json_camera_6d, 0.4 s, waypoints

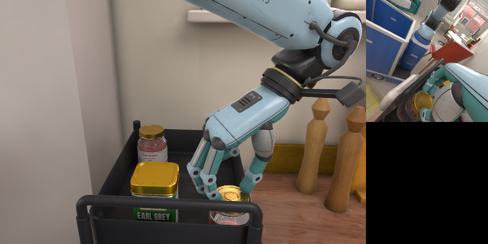R 79 107 456, -1 92 39, -97 8 -22, 37, tips 11 31 146, 26 85 148, 5 88 148, -12 51 67, -26 50 60. Camera 1069, 0 -92 -38
{"arm": {"position": [0.079, 0.107, 0.456], "rotation": [0.237, 0.385, -0.892, -0.972, 0.080, -0.223], "gripper": 0.037, "thumb": [0.011, 0.031, 0.146], "index": [0.026, 0.085, 0.148], "middle": [0.005, 0.088, 0.148], "ring": [-0.012, 0.051, 0.067], "little": [-0.026, 0.050, 0.060]}}

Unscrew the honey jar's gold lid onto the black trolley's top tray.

{"arm": {"position": [0.080, 0.119, 0.458], "rotation": [0.245, 0.366, -0.898, -0.969, 0.094, -0.227], "gripper": 0.022, "thumb": [0.021, 0.060, 0.137], "index": [0.026, 0.068, 0.144], "middle": [0.007, 0.070, 0.144], "ring": [-0.012, 0.051, 0.066], "little": [-0.025, 0.050, 0.060]}}
